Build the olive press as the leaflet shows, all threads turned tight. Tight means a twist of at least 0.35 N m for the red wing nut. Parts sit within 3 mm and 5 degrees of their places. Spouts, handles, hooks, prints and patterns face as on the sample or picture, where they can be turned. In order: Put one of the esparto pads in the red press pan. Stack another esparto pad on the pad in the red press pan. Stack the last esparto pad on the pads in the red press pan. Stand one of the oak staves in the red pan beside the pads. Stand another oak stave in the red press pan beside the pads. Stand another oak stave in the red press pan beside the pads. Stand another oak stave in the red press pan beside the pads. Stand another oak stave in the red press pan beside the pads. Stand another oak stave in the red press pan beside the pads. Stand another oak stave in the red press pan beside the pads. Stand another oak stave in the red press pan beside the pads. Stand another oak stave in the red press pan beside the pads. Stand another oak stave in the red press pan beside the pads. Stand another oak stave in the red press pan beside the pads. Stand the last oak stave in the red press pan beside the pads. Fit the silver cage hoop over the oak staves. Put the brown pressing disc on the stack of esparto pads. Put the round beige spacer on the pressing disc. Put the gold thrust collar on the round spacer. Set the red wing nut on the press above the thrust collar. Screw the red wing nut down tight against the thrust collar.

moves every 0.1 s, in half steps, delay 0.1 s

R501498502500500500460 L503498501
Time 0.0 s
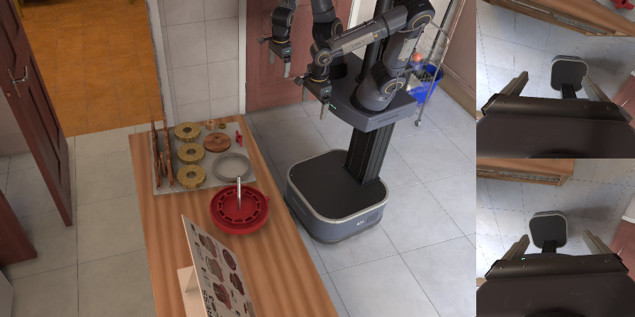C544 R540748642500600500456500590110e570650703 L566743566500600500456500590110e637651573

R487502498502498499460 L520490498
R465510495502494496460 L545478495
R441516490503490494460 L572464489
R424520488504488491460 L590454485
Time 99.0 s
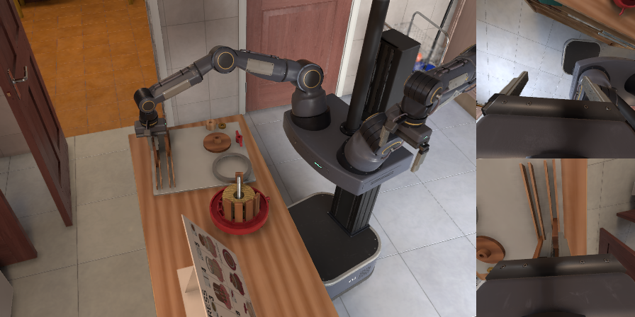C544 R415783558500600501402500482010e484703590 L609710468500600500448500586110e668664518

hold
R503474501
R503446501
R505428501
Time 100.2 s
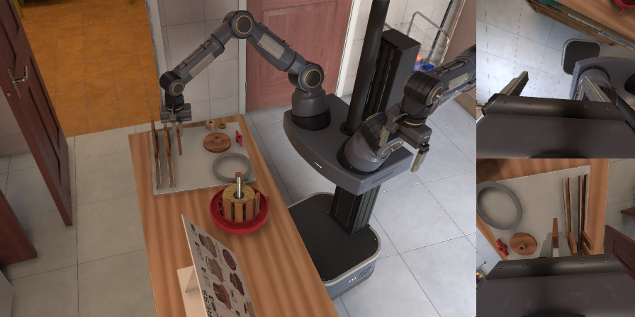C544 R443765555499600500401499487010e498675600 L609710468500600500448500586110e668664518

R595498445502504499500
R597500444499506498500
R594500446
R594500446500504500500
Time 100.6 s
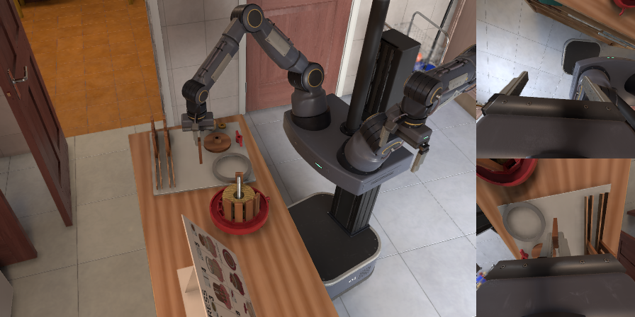C544 R463765543500600501400500490010e506668596 L609710468500600500448500586110e668664518

R597500444500504500500
R597502444500506500500
R596504447
R594504446499504498500
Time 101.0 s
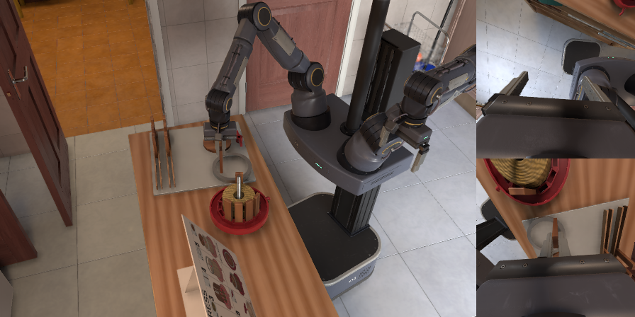C544 R484766531499600501400499494010e511664590 L609710468500600500448500586110e668664518

R595504445499504498500
R594504446500506500500
R594504443500506500500
R589502437
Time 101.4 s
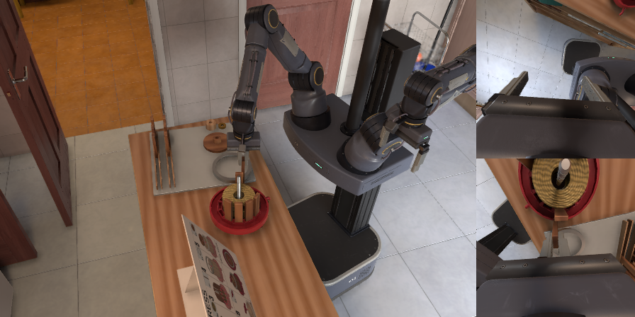C544 R504767519499600501400499497010e517662581 L609710468500600500448500586110e668664518

R578500432499504498500
R552502426
R526506421500504500500
R498510432500504500500
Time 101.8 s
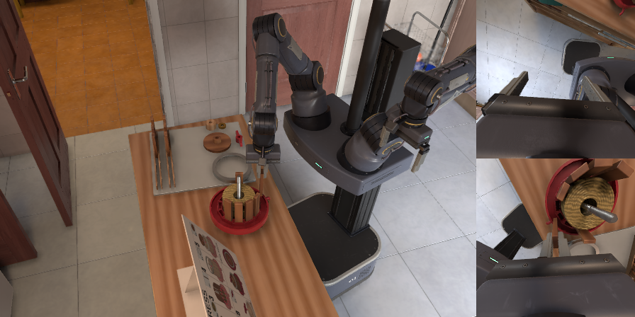C544 R518768503500600501400500500010e522664569 L610710468500600500448500586110e668664518

R480512454
R480508477
R489502493498502501500
hold
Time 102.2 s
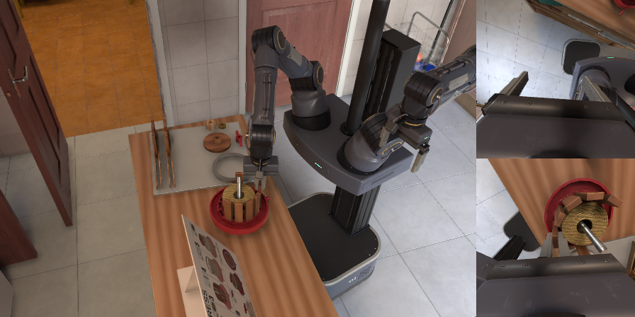C544 R515770494500600501400500502010e521670560 L609710468500600500448500586110e668664518

hold
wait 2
R500498504
hold
hold
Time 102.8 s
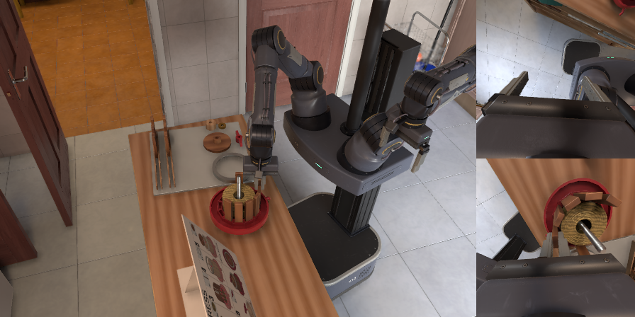C544 R515770494500600501400500502010e521670560 L609710468500600500448500586110e668664518

R499498503
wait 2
R499500503
R501504502
R502508503
R502508503
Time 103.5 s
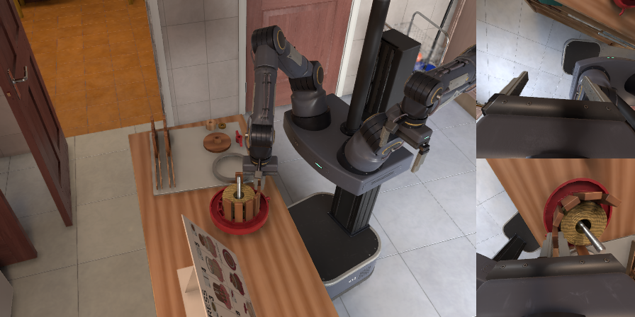C544 R514770494500600501400500502010e521670560 L609710468500600500448500586110e668664518

R499508503
R499508503
R501508502
R501508502
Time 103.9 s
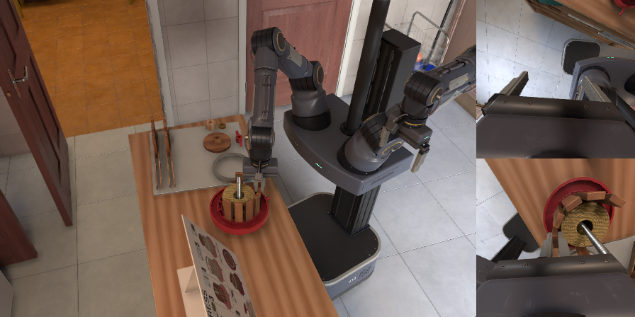C544 R515773494500600501400500502010e521671559 L610710468500600500448500586110e668664518

R501508502
R501508502
R501508502
R499508503
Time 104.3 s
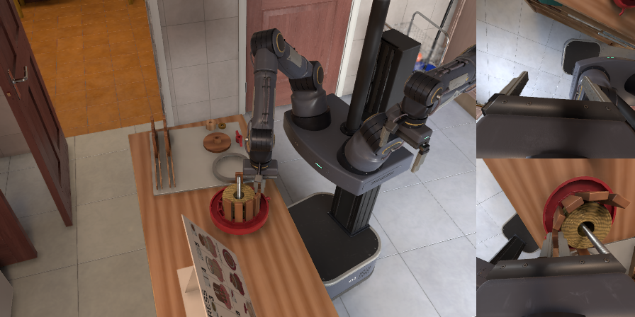C544 R515775494500600501400500502010e521672558 L609710468500600500448500586110e668664518

R499506503
R501504502
R501500502
hold
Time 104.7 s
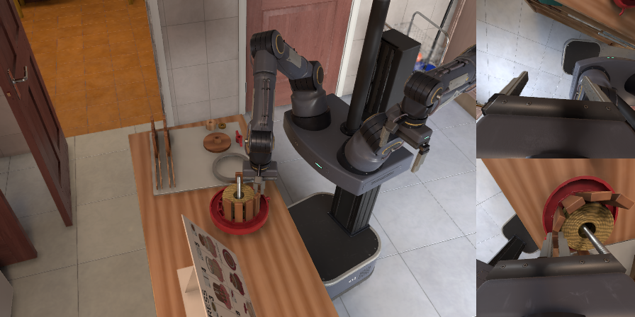C544 R514776494500600501400500502010e520672558 L609710468500600500448500586110e668664518

hold
R501498502500500500511
hold
hold
hold
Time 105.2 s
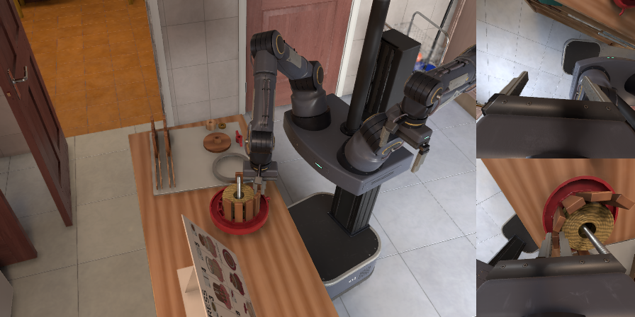C544 R515776494500600501400500502020e521672557 L609710468500600500448500586110e668664518

R501494513
R500480537
R494466559497498499500
R482456573
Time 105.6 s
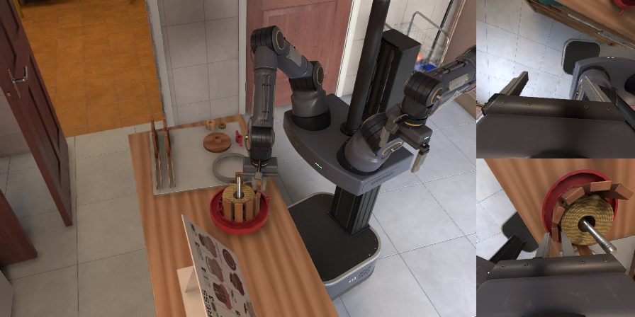C544 R514774499500600501400500502021e521670560 L609710467500600500448500586110e668664518

R463454579497498499500
R440460572500496500500
R424468564500494500500
R416474562500494500500
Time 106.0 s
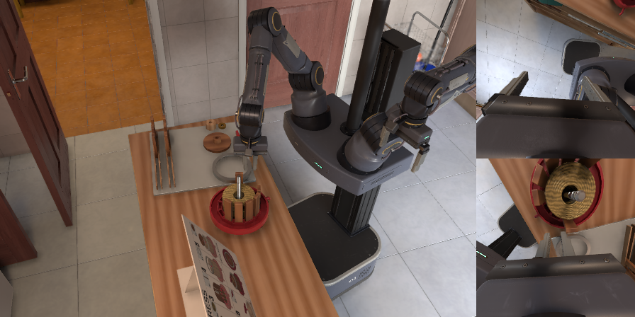C544 R505765514500600499400500499021e519662576 L610710468500600500448500586110e668664518

R417482564502494499504
R415490565501494502500
R417498564501494502500
R414502563500494500500
